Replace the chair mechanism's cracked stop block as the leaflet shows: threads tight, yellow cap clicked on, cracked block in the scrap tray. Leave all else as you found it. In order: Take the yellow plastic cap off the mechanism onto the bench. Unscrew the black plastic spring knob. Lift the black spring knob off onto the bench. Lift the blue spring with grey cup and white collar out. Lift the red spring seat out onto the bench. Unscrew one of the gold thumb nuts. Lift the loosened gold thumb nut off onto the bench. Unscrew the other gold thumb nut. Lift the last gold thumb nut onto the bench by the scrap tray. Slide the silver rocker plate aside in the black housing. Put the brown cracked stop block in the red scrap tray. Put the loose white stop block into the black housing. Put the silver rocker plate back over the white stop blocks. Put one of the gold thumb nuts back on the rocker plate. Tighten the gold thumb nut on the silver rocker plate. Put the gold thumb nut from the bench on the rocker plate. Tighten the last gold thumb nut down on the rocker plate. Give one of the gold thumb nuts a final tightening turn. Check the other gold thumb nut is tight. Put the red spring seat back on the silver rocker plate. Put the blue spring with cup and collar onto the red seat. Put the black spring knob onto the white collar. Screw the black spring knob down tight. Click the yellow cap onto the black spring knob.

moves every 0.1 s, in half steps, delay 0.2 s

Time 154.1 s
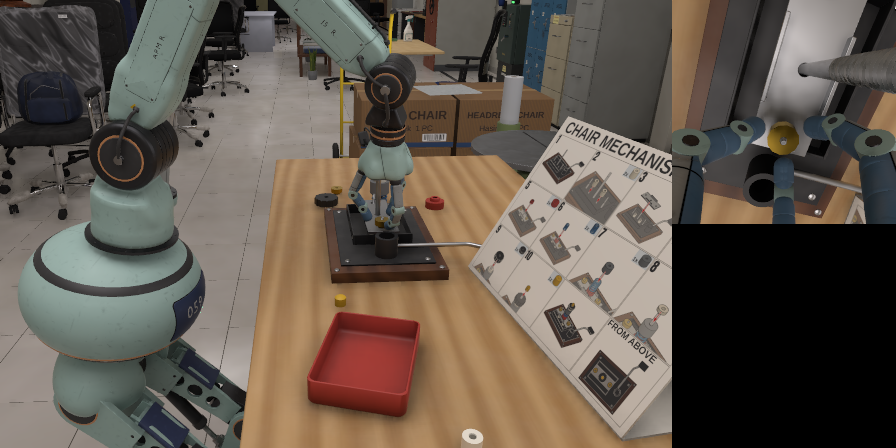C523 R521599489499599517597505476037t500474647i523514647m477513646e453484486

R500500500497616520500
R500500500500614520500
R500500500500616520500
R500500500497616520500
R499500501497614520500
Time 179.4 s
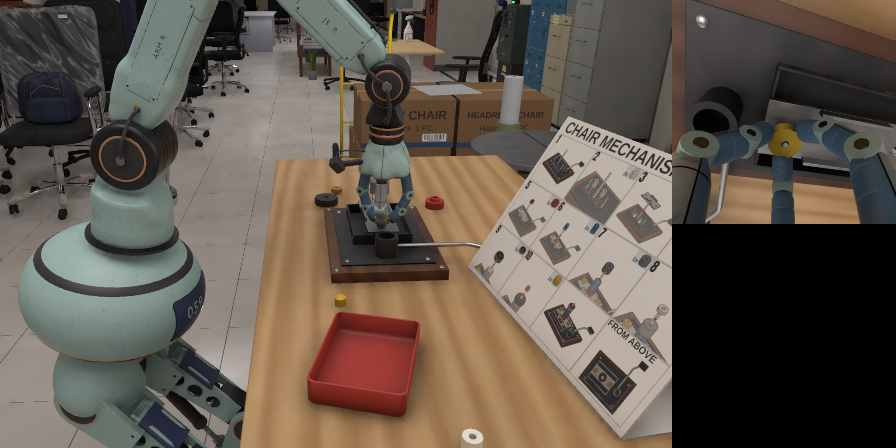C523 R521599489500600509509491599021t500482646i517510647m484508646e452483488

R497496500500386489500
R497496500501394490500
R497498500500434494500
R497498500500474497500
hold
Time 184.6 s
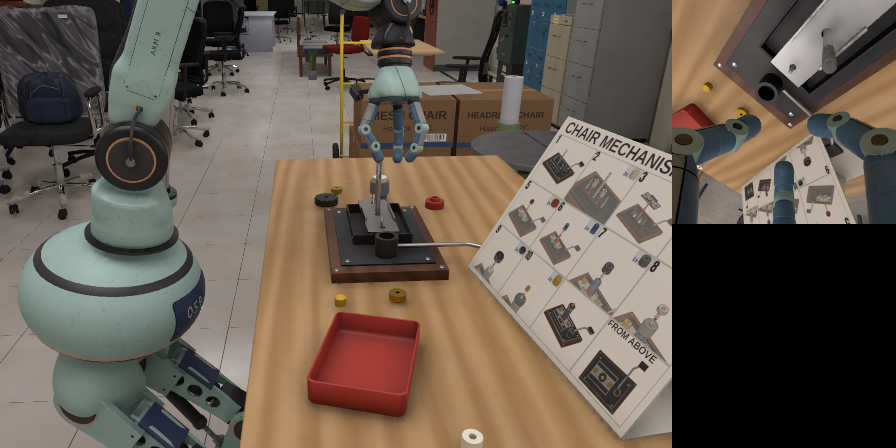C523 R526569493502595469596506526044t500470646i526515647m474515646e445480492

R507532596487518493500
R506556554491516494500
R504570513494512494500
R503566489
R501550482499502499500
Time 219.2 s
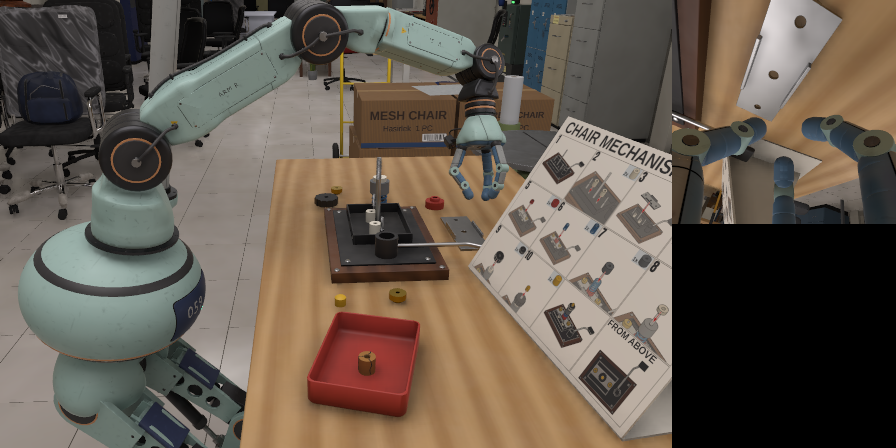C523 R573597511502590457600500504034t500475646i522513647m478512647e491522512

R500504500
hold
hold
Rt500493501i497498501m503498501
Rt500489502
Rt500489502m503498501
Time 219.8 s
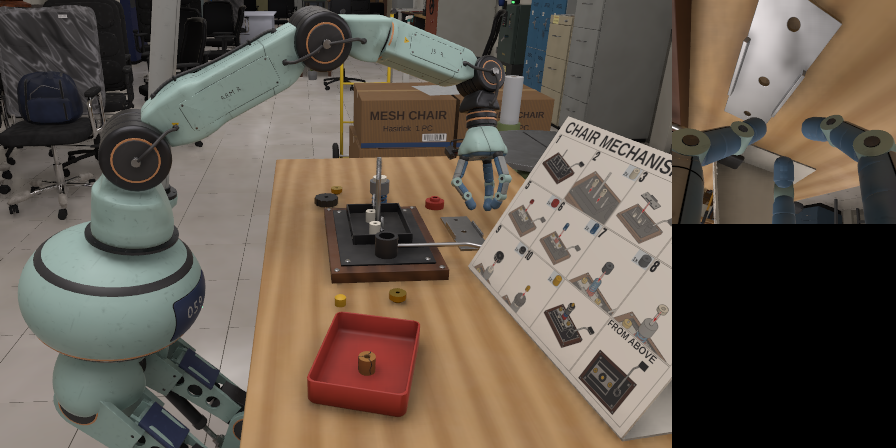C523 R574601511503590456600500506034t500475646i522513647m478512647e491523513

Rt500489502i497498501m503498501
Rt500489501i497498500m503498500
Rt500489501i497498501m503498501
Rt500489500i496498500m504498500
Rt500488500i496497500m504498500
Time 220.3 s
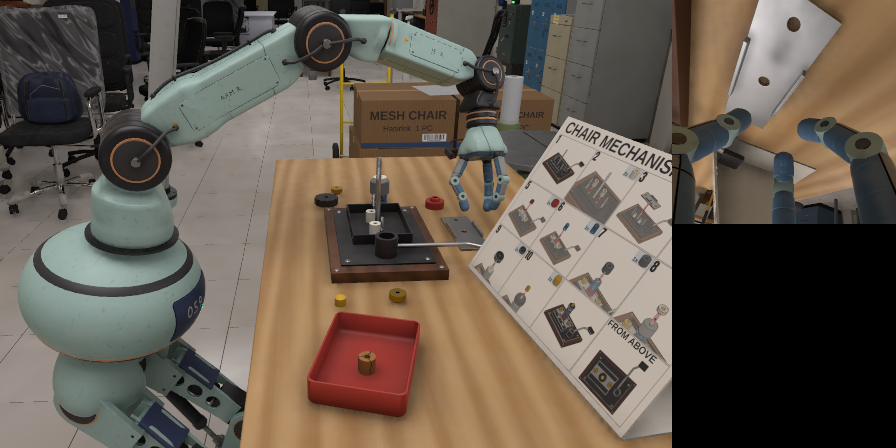C523 R574601511503590456600500506039t500459649i518510648m482510648e491523513

Rt500488500i495497499m505497499
Rt500488499i495497498m506497498
Rt500488498i494497498m506497498
Rt500488498i494497498m506497498
R500502500i495497498m505497498
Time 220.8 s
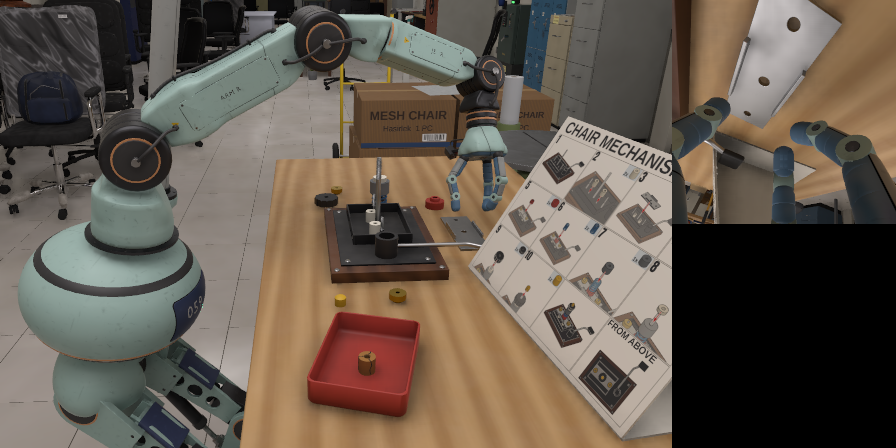C523 R574601511503590456600500506042t500441649i512507648m488507648e491523513

R499512499t500494499m503498499
R497522500500498500500t500495499
R497530500
R497534500500498500500t500497500
R499536499t500497500
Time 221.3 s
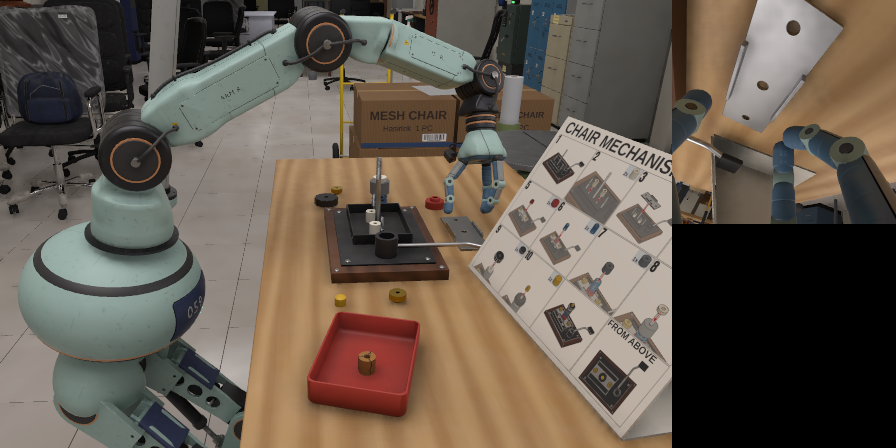C523 R573603511503590456600500506042t500429647i507504646m493503646e492524513

R500532500
R500526500t500498500
R500518500
R500510500t500499500
hold
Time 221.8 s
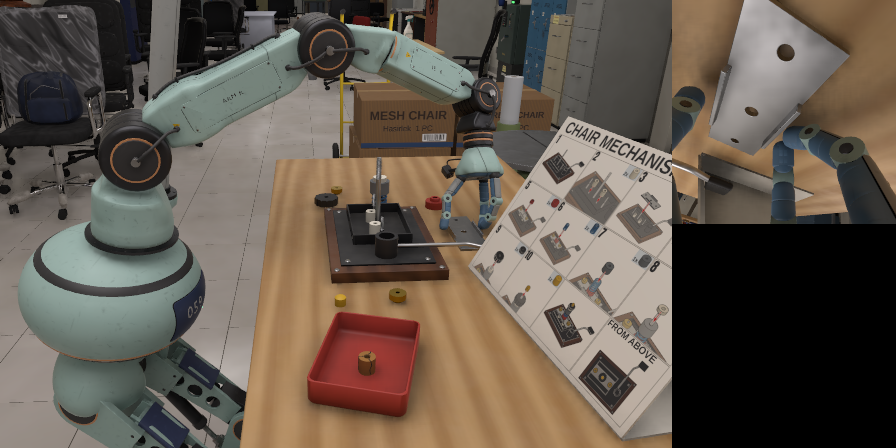C523 R573611511503590456600500507045t500424646i507504646m493503646e493526513

hold
R497500500t500513501i497499501m503499501
R496500499t500516500
R494500500t500515500
R494502500t500510500i495497497m507497496
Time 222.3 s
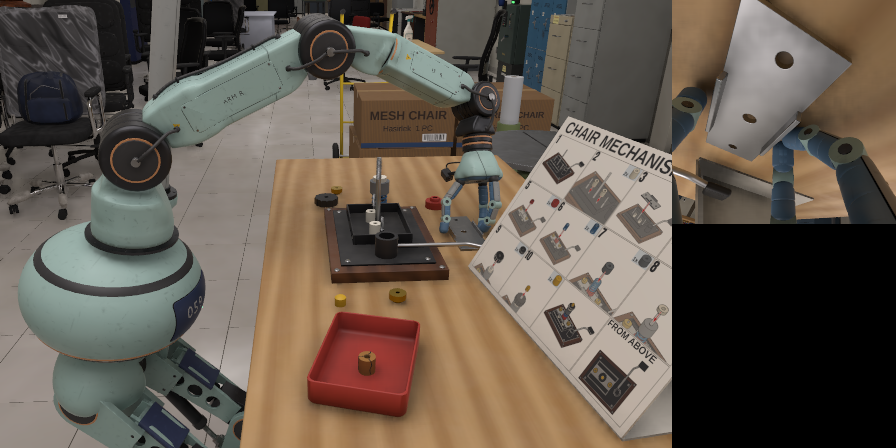C523 R573613511504590456600499507041t500429647i506503646m493503647e493527513

Rt500518500i484489488m518490487
R499502499t500528499i475483478m527484477
Rt500532498i473483476m530482474
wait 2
R500498500
R500486500
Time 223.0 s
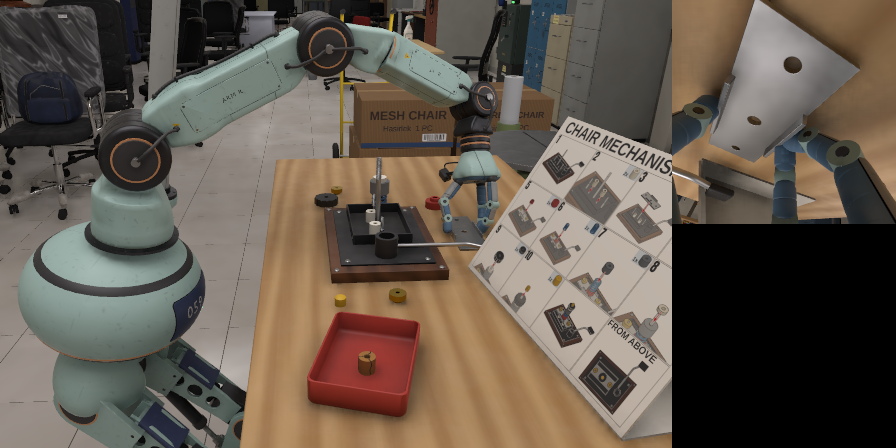C523 R572613511504590456600499507035t500437646i504505646m494505647e493526513

R500466500
R492432500
R482402499
R462390496
R446394495
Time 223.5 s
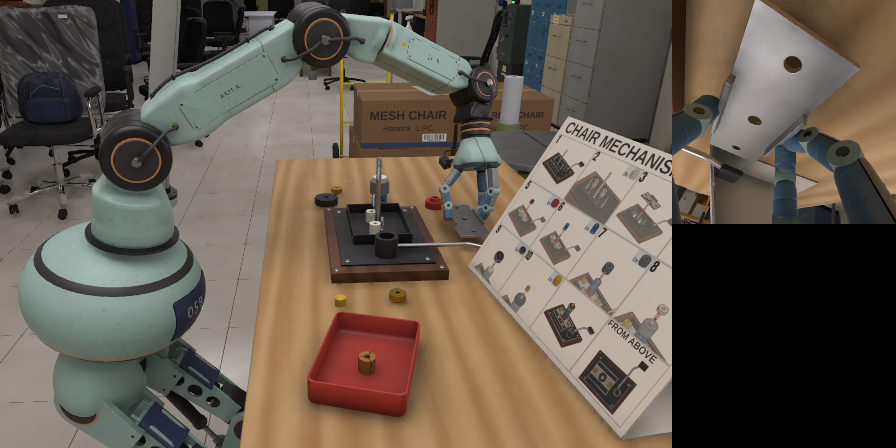C523 R571603510504590456600499507035t500437646i504505646m494505647e491522512

R432402493500502503500
R419410491
R409420490
R402428489
R397440489499502501500
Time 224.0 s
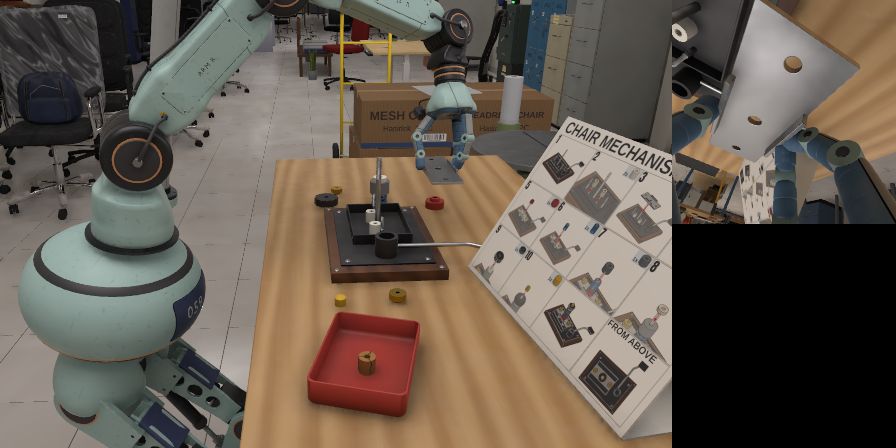C523 R554577509504590457600499507035t500437646i504505646m494505647e475500507

R399456489
R421482490
R445506494
R472516498
R492516500500502503500
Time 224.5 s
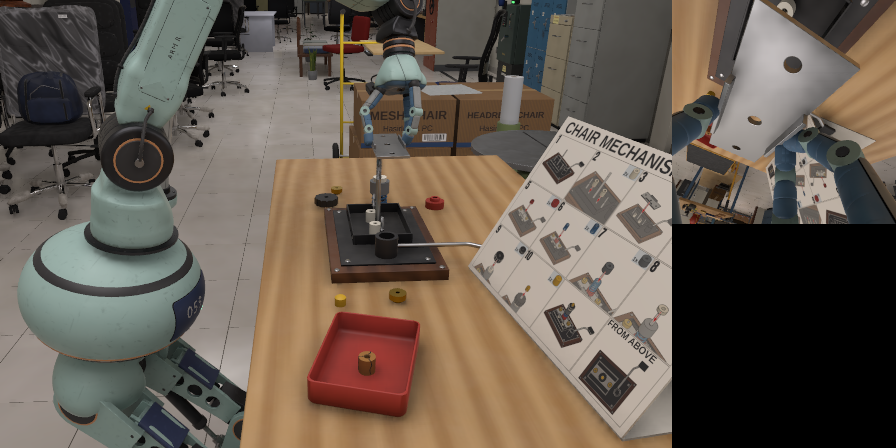C523 R530567506504590456600499506035t500437646i504505646m494505647e453484500

hold
hold
R500498500
hold
hold
R499500501501498501500
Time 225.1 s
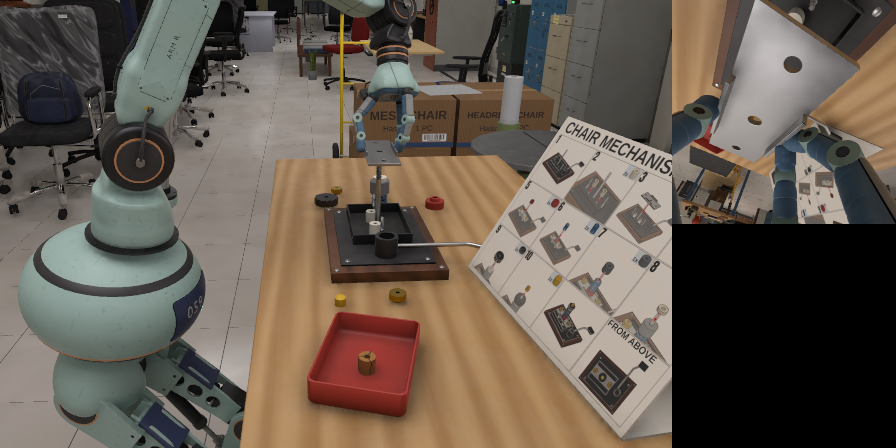C523 R528570505503590456600500506035t500437646i504505646m494505647e451483499

R499500501503496500500
R499502501
R500506500
R500508500
R500508500
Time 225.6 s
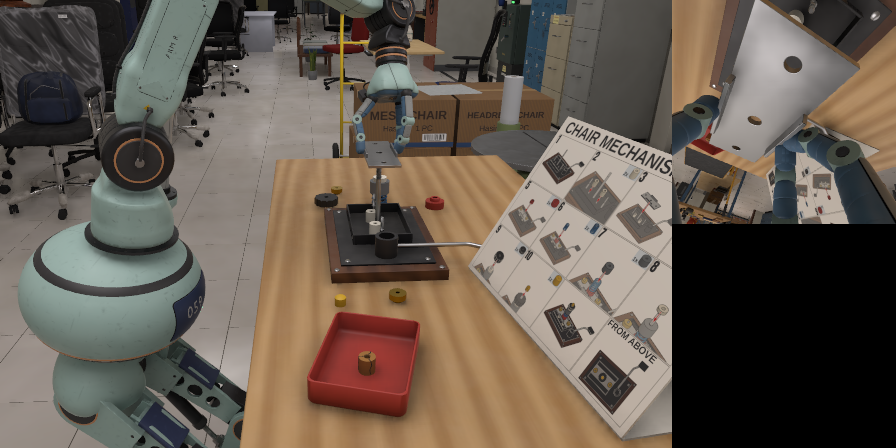C523 R527571506504590457600499507035t500437646i504505646m494505647e451483499

R500506500
R500506500
R499508501
R499508501
hold
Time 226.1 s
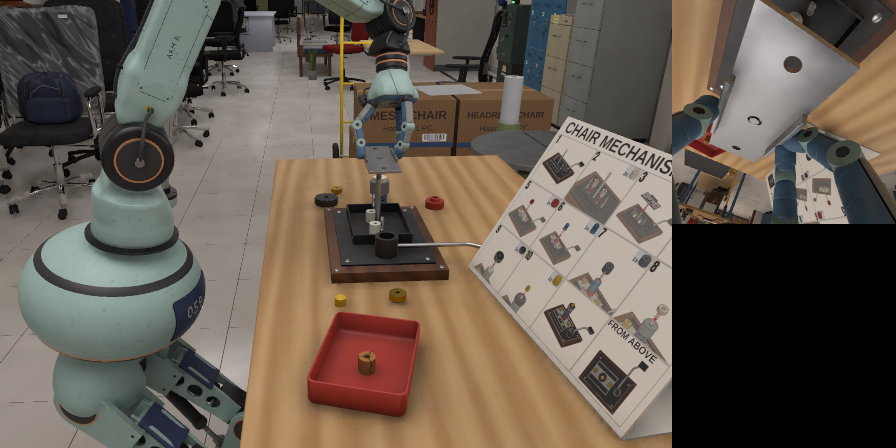C523 R528573506504590457600499507035t500437646i504505646m494505647e452483499

hold
hold
R500522500
R500548500
R500564500
R500570500
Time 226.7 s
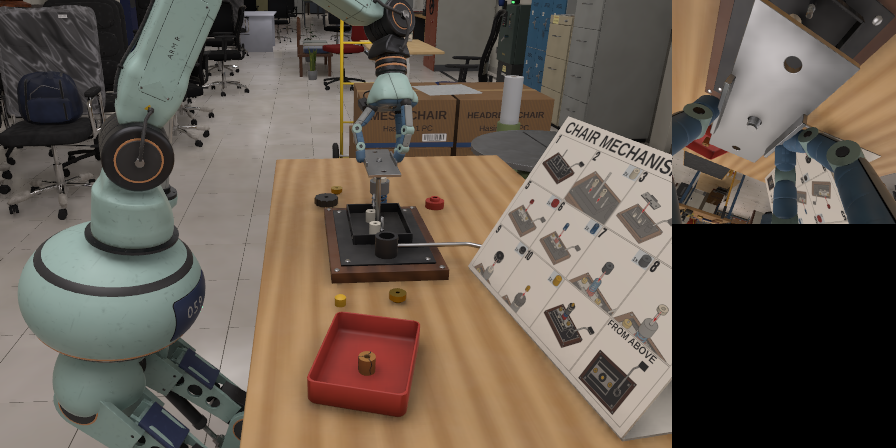C523 R527576506504590457600499507035t500437646i504505646m494505647e453484500

R500560500
R499544501500500500500
R499522501
hold
hold
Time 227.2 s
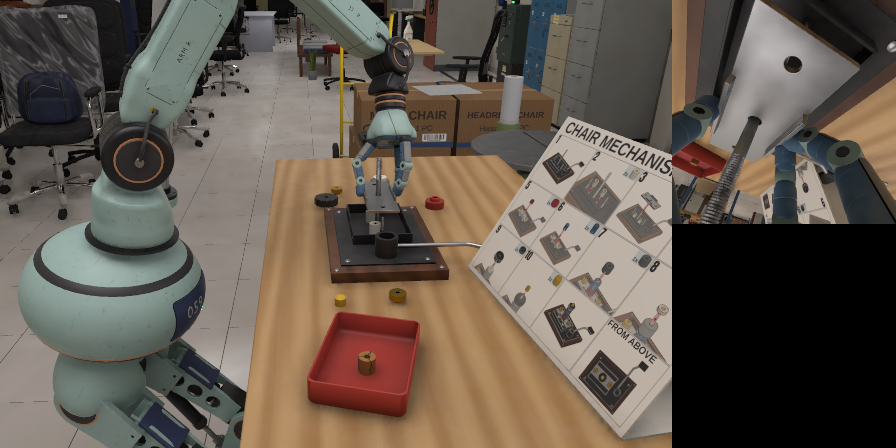C523 R528593506504590457600499507035t500437646i504505646m494505647e459488502

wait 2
R500498500
R501500499
R501504499
R501506501
R499508501
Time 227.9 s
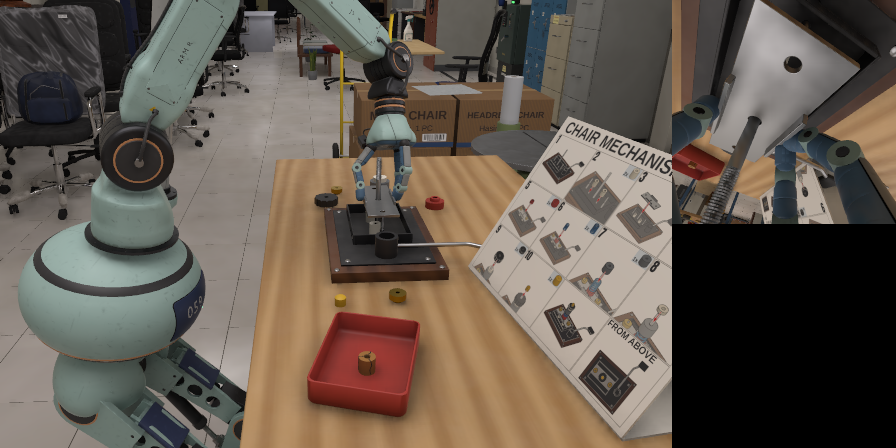C523 R528594505504590457600499507035t500437646i504505646m494505647e460488503

R499510501
R500510500
R500508500
R500508500
R500508500
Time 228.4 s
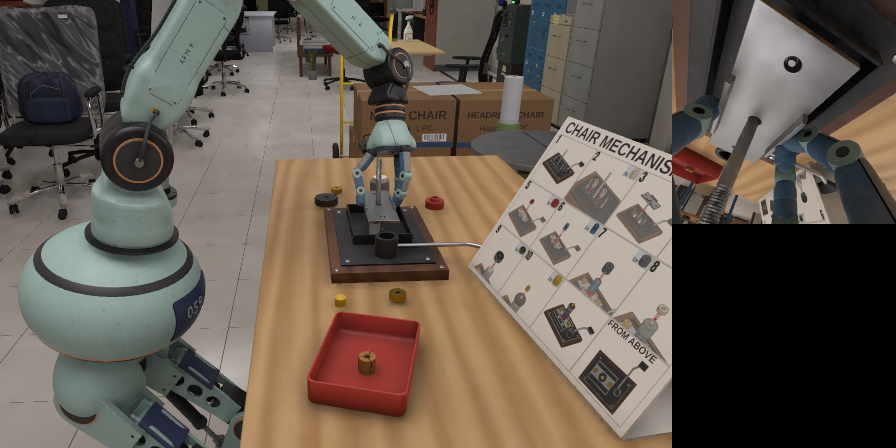C523 R528597506504590457600499507035t500437646i504505646m494505647e461489503

R500508500
R499508501
R499510501
R500510500
R500508500
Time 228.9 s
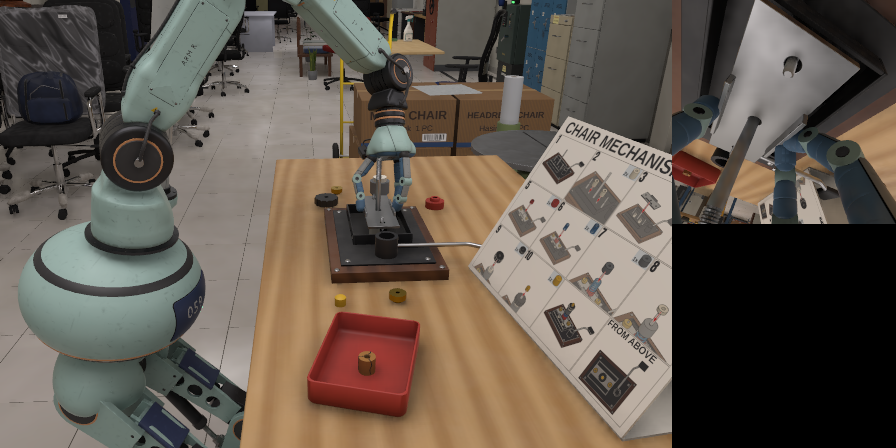C523 R528600506504590457600499507035t500437646i504505646m494505647e462490504

R500508500
R500506500
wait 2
R500504500t500498502i503499501m497500500
Rt500497501i503499500
Rt500498501
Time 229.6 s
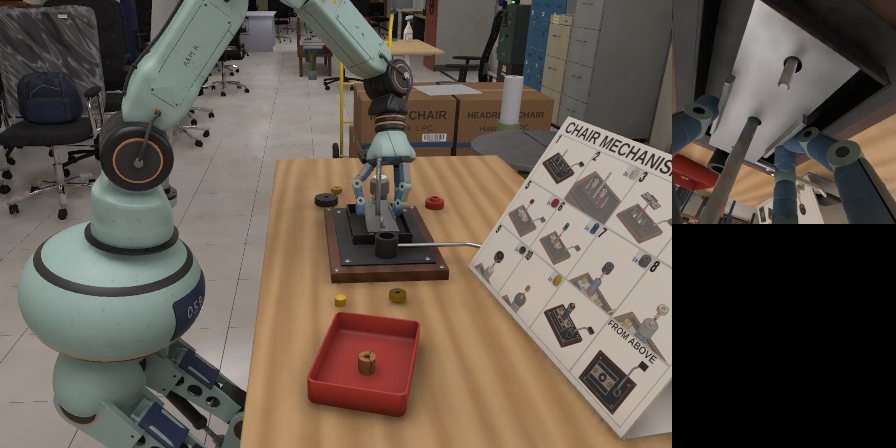C523 R528602506504590457600499507035t500437646i504505646m494505647e464491504

R499502499t500496501m499499499
Ri502496500m500498498
Rt500495500i502495500
Rt500492499i502495500m500498498
Rt500492498i502495500m500498499
Rt500492498i501495500m500499500
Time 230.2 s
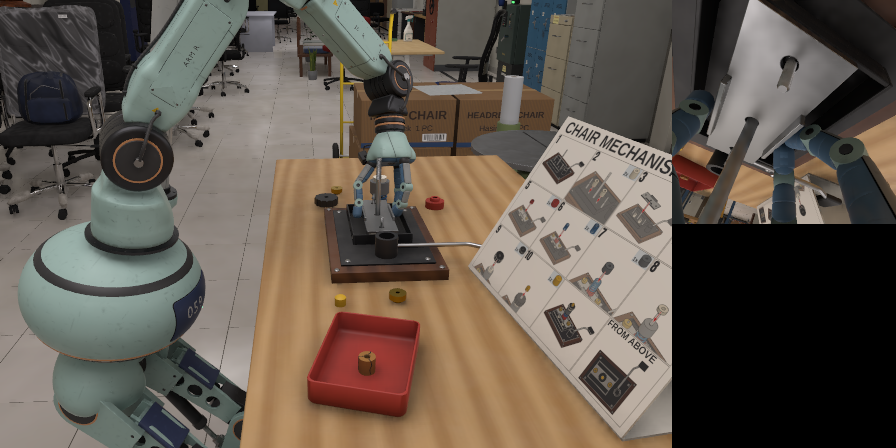C523 R528602506504590457600499507043t500430648i507504647m491505646e464491504

hold
hold
R500482500t500506501i512508500m498502501
R503466503t500525501i517511500
R503464511t500525501i514510499
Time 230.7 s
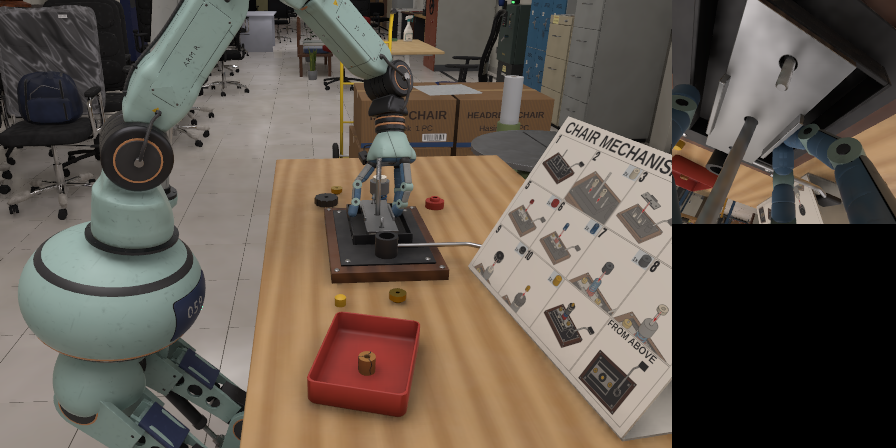C523 R528602506504590457600499507049t500420646i507503647m491504646e464491504

R502466524t500521500
R499458538t500514499
R495450551t500511499
R487454568506490506500t500512500
R477462584511478511500t500512500
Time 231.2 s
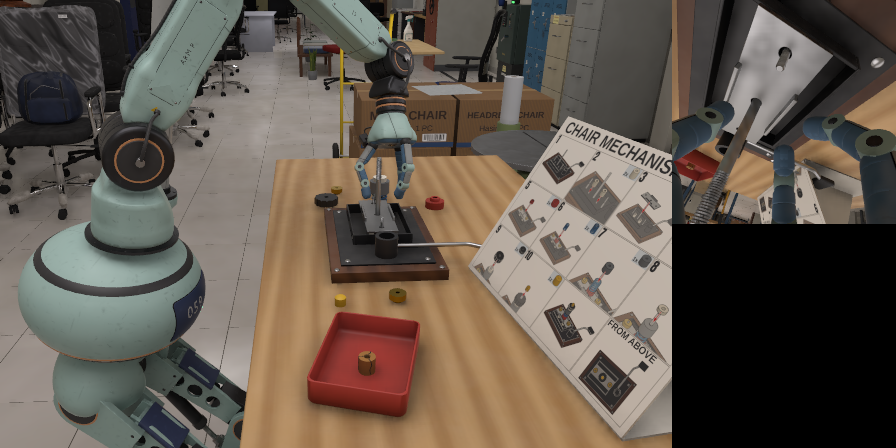C523 R528592510504590457600499507044t500449647i523514646m490506647e460489504

R465480594517470514500t500512500
R453496600521464515500t500512500
R451510597524462515500t500502499i497498499m490506499
R449518598526458514500t500505500i501500500m487508500
R448526597527456512500i501500500
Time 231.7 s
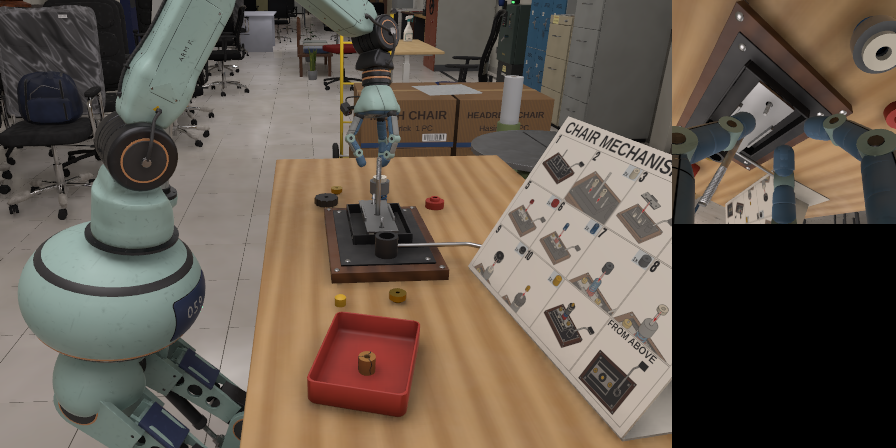C523 R522585531503594466597505525034t500465647i523514646m489506647e455487508

R448532594526458511500
R450540588523462508500t500502500
R452548581521464507500
R463550561518472504500
R477548539513482501500
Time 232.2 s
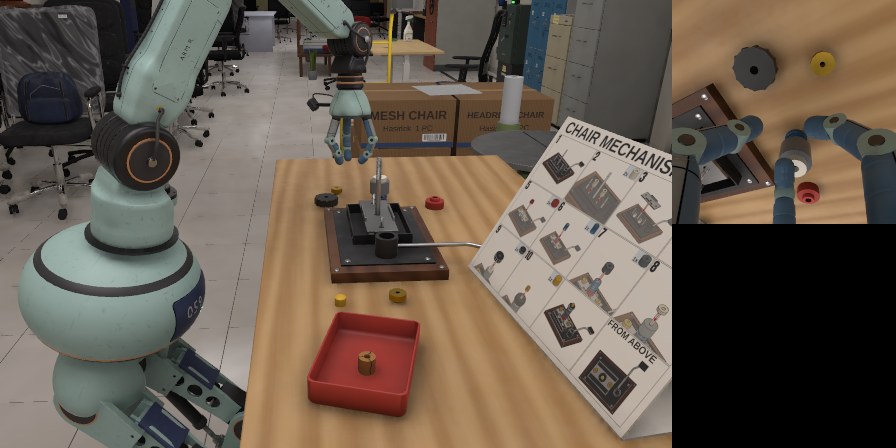C523 R507592560501599490577505564039t500472647i524514646m477514647e453486513

R489536520508490500500
R496524504
R499512499
hold
hold
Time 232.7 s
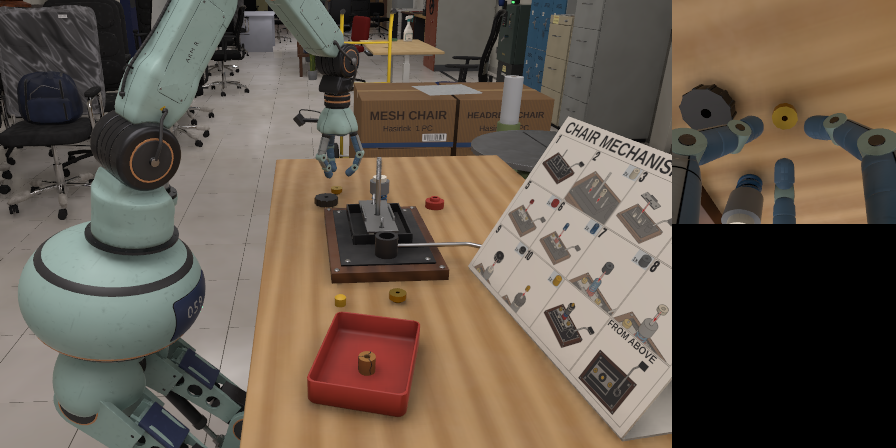C523 R501603570500600500566500575039t500472646i524514646m477514647e455489517

R500522500
R500542503
R500548503
R499540501
R497524500
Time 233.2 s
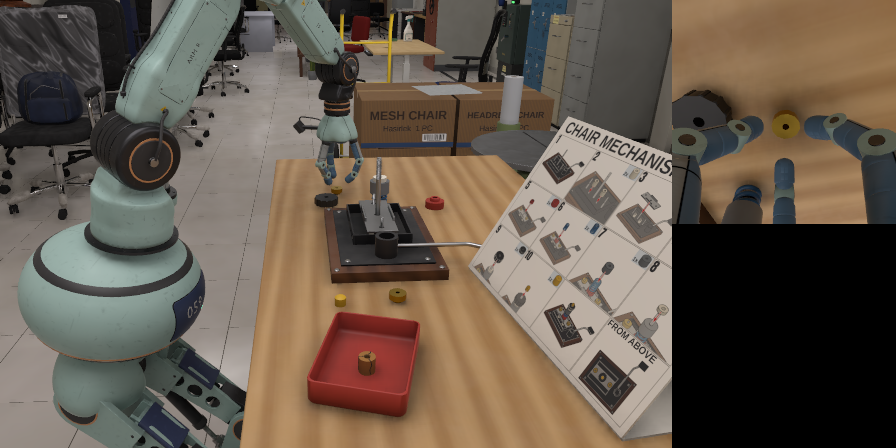C523 R501608570500600500566500575039t500472646i524514646m477514647e457490519

hold
hold
hold
Rt500505500i496498500m504497500
hold
Rt500505500m504497500
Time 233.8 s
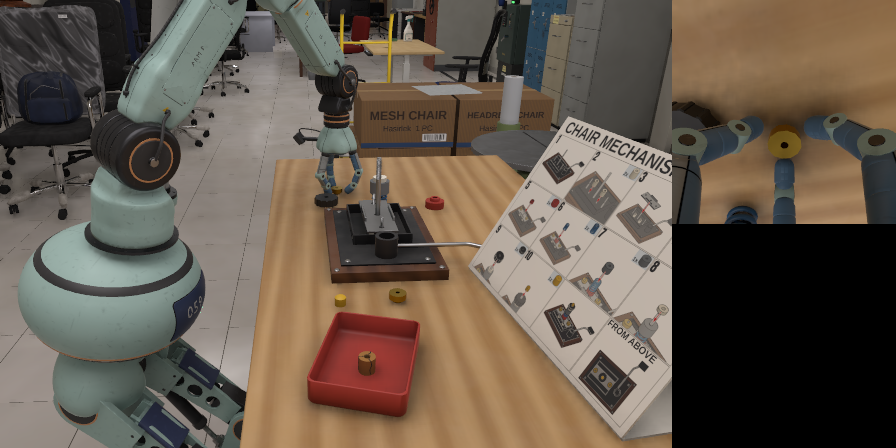C523 R501613570500600500566500575039t500472646i524514646m477514647e459492521

Rt500505500i496498500m504497500
Rt500505500i496498500m504497500
Rt500505500m505498500
Rt500505500i496498500m505497500
Rt500503499i497498499m504498498
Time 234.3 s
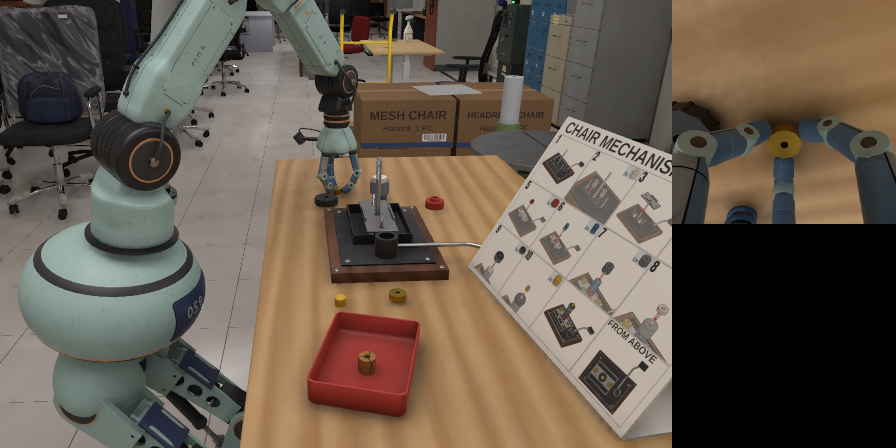C523 R501613570500600500566500575026t500480647i519511646m482510647e459492521

Rt500507496i491494495m510494494
Rt500512493i485491491m516491490
R500494500t500513494i484491491m516490491
R500478500t500508497i489494495m510494495
R504460490500498500500t500508497
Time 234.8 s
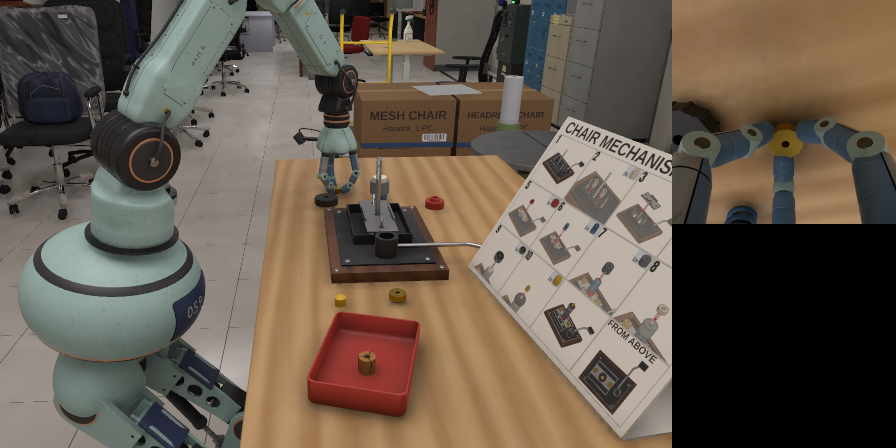C523 R501613570500600500566500575021t500482646i517510646m484509646e459492521

R511446472499492501500m511495495
R522438449500486500500
R531432427500480500500
R534434413500476500500t500510496i487493494m512494494
R538438406500472500500t500511495i486492493m514493493
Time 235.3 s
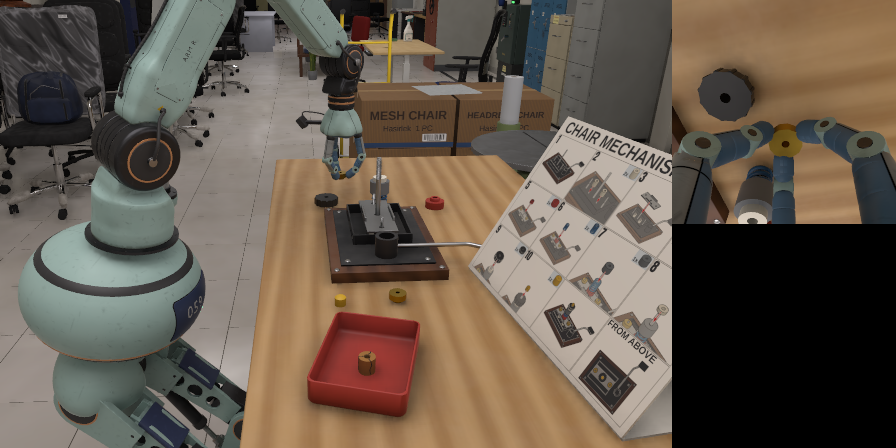C523 R503602564500600500562500579021t500482646i517510646m484509646e454487514

R538446403499472501500t500512494i484491491m515492492
R540450402497474500500
R538458403499476499500
R537470408499480499500
R529492425497486500500
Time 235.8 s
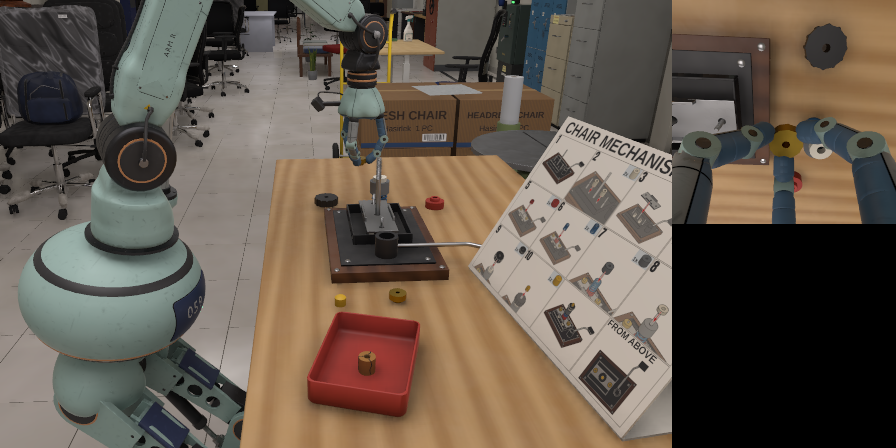C523 R514585536500600501539499592021t500483646i517510646m484509646e447481500

R518520450499492501500
R508538469
R503544480499498499500t500507497i489494495m511494495
R500540489t500508496i488493494
R500532494
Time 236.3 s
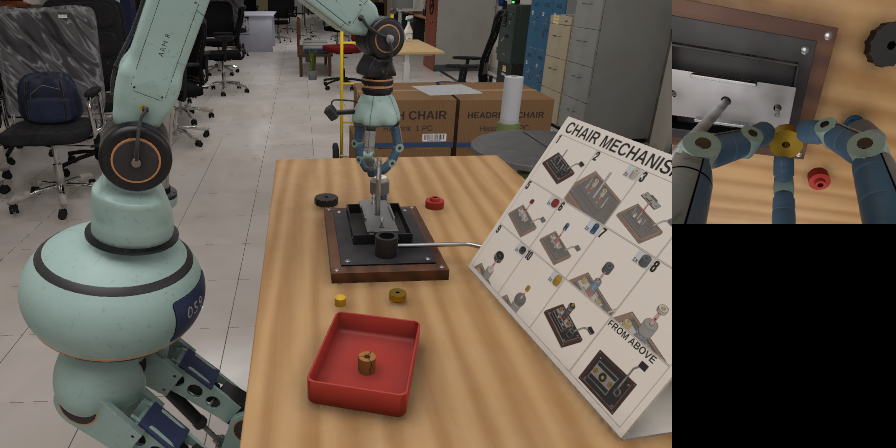C523 R519587521499600500530500595021t500483646i517510646m484509646e448481496

R500520497i489494495m511495495
R500508500
Rt500508497
hold
hold
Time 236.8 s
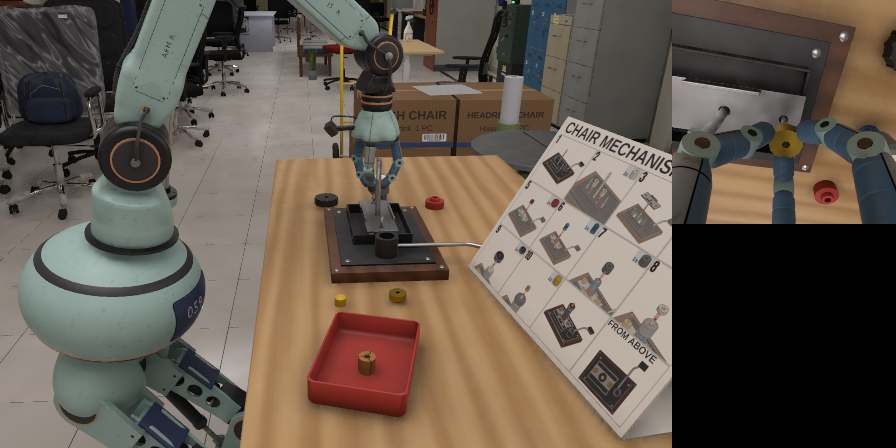C523 R519593520500600500529500596021t500482646i517510646m484509646e451483496

hold
R501504499
R501508499
R501510499
R500510500
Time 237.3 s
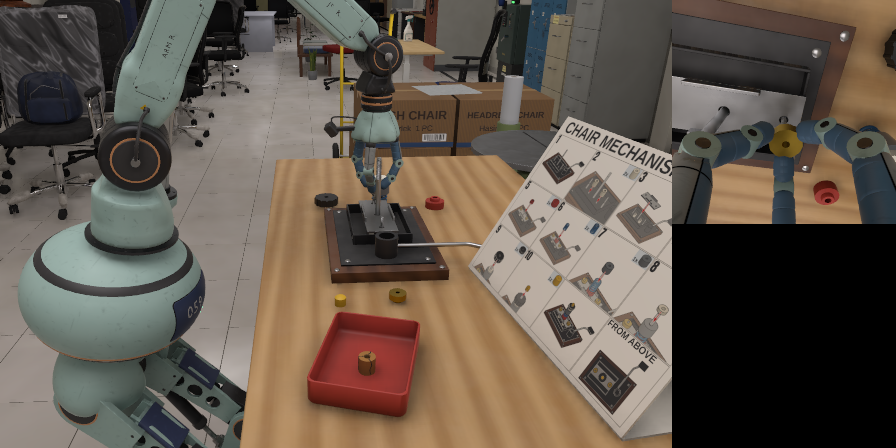C523 R519594520500600500529500596021t500482646i517510646m484509646e451483496

R500510500
R500512500
R500512500
R500510500
R500510500
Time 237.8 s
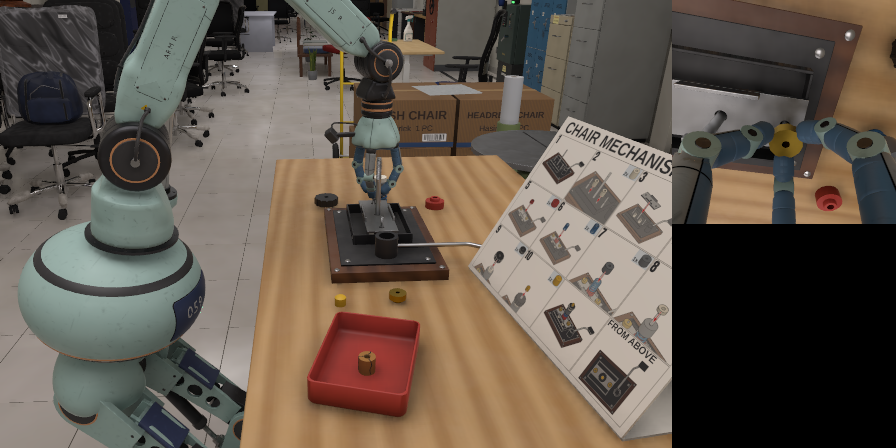C523 R519597520500600500529500596021t500482646i517510646m484509646e452483497

R500510500
R500510500
R500508500
hold
Rt500509496i487492493m513494494
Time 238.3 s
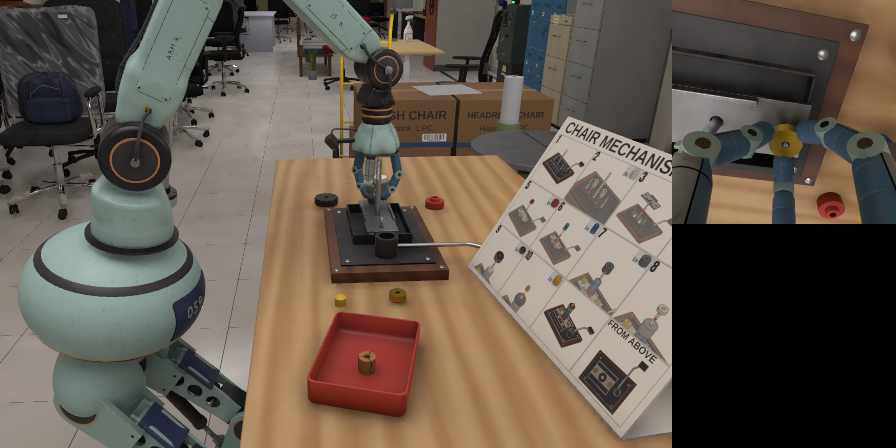C523 R519600520500600500529500596021t500482646i517510646m484509646e454484497

Rt500511495i486491492m514493493
Rt500512494i484490491m516492492
R500504500500524500500
R499504501500566500500
R499502501497596500500i484492492
R499504501494608500500
R497504503493610499500
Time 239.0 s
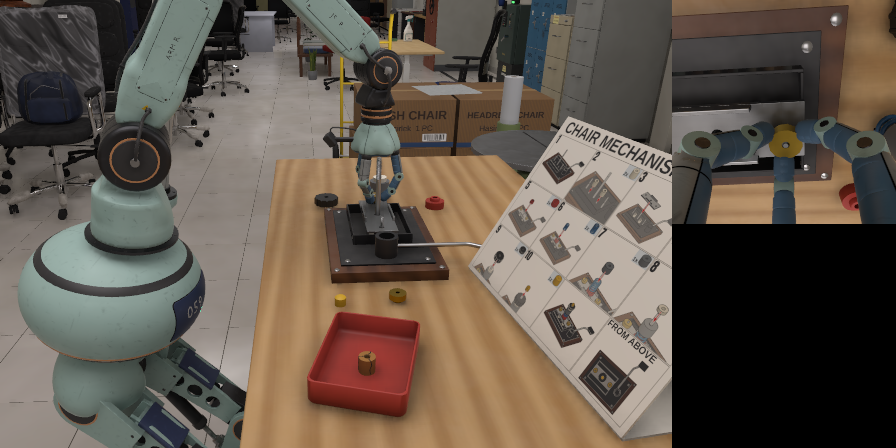C523 R519600520501600500557500582021t500482646i517509646m484509646e454484497

R497504503493610499500
R499504504493608496500
R499504504493608493500
R499504504493608493500
R500504503496608493500
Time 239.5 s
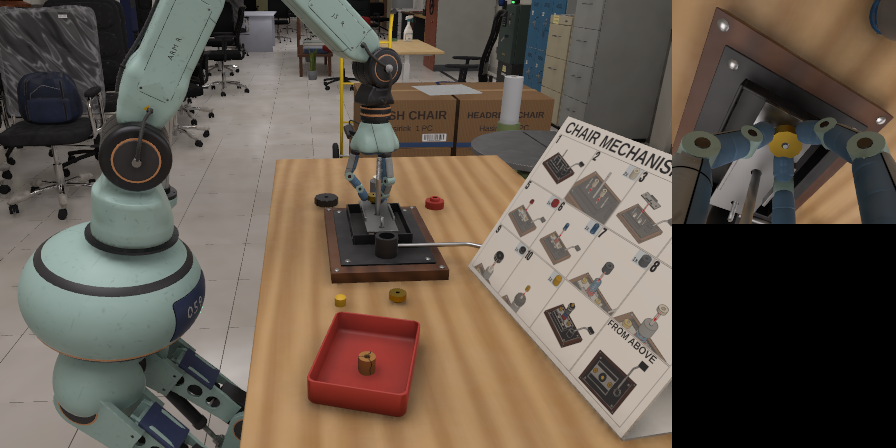C523 R519600520501600494600499496021t500483646i516510645m484509647e454485498

R500504503500608492500
R500504503500606492500
R501504501500608492500
R501504501500608492500
R501504501500608492500
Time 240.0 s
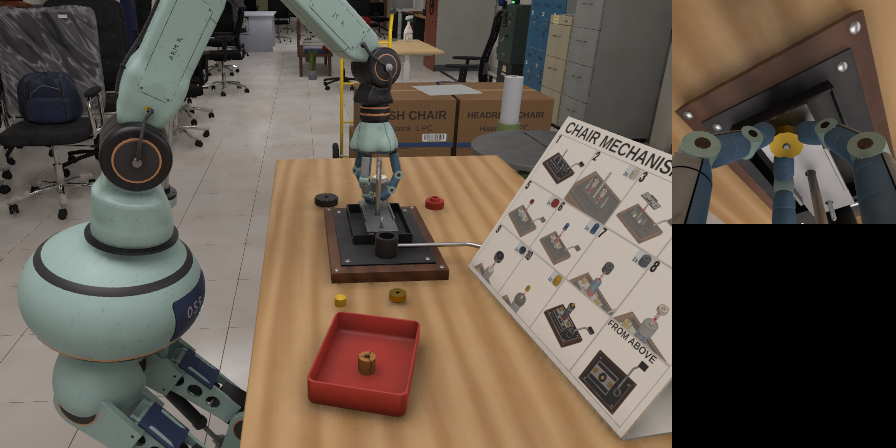C523 R519600520500600492551493414021t500483645i516510646m484509647e455485499

R501504501500608492500
R501504501500608492500
R501504501500606492500t500510496i485490491m516491491
R500504500498584493500
R500504500499542496500
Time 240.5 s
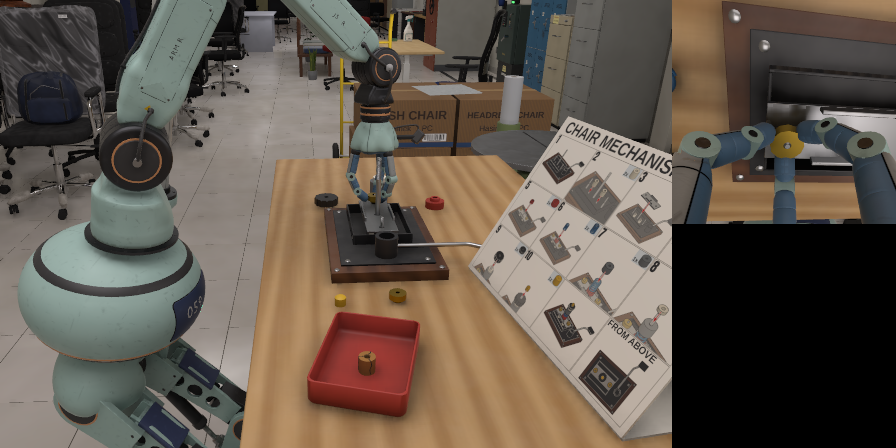C523 R519600521501600492455493411021t500483645i517510646m485510646e455485499

hold
Ri483492491m514491492
hold
R501502499499500501500t500505498i491496496m507495497
R500498497496498501500t500499500i500499500m501500500
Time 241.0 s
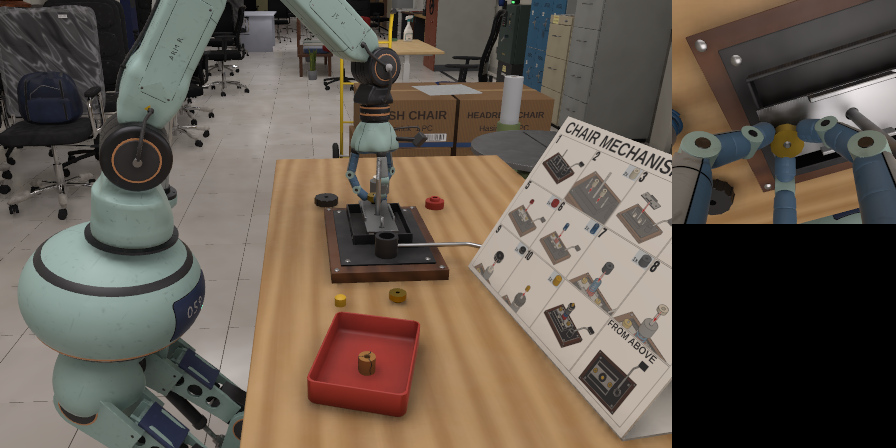C523 R519600521501600491432495427021t500483646i518510646m485510646e455485499

R500496497494470503500t500498500i502501500m499501500
R500494500492424509500t500496500i504502500m497502500
R500494500490394513500t500494500i505503500m495504500
R500496500492386514500t500494500m495504499
R500498500495384517500i501501500m496502500
